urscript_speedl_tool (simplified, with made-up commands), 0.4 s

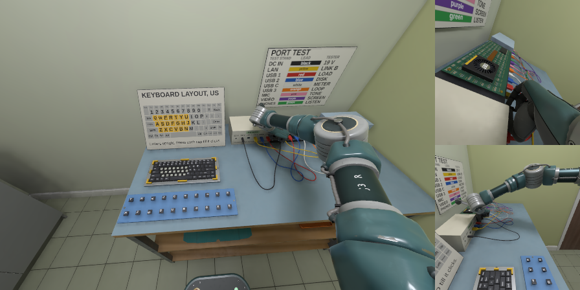R 320 530 568, 17 97 16, 98 -16 -8, 0, tips 13 37 105, 19 56 108, 7 45 63, -10 43 56, -22 42 51. Base. Head -4 45. Camera 572, 0 71 71, 100 0 0

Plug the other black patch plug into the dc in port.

speedl(in_tool([0.003, -0.004, -0.002, 0.00, 0.00, 0.00]), a=5)
rq_move(255)
set_thumb([0.000, 0.000, 0.000])
set_index([0.000, 0.000, 0.000])
set_middle([0.000, 0.000, 0.000])
set_ring([0.000, 0.000, 0.000])
set_little([0.000, 0.000, 0.000])
set_base([0.000, 0.000, 0.000])
set_head([0.00, 0.00])
